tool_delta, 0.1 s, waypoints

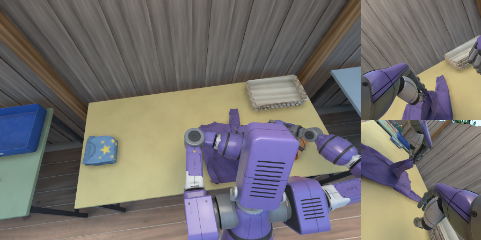R 475 1039 496, -10 93 35, -85 -26 46, 25, tips 15 27 124, 21 67 125, 4 67 125, -13 68 121. L 285 988 457, -2 94 35, 23 34 -91, 0, tips 14 -36 125, 24 -49 125, 4 -49 127, -12 -47 121. Base. Camera 1943, -5 87 49, 100 6 0

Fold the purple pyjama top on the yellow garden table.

R500500500500500500500t500500500i500500500m500500501 L466474465505497502500t502480493i496512495m500508496r500500500 B500500500
